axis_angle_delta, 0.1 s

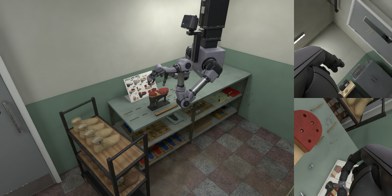R 429 -398 254, -4 -43 -90, 93 32 -20, 3, tips 16 32 108, 22 56 109, 5 44 65, -12 42 57, -28 39 52. L 513 340 673, 63 21 -75, -77 -1 -64, 96, tips 15 12 123, 26 -105 124, 5 -106 125, -16 -106 122, -40 -102 103. Base. Camera 748 1412 1232, -12 -83 -54, -99 17 -3

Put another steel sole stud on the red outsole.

right position: 0.1 -0.1 0.1; rotation: -0.99 0.09 -0.10 0.2; gripper: 0.0; thumb: 0.1 0.4 -0.2; index: 0.0 -0.4 -0.2; middle: 0.0 0.0 0.1; ring: 0.0 0.0 0.0; little: 0.0 0.0 0.0
left position: 0.0 -0.1 0.0; rotation: -0.84 -0.39 -0.39 0.1
base: -1.8 4.8 -2.0
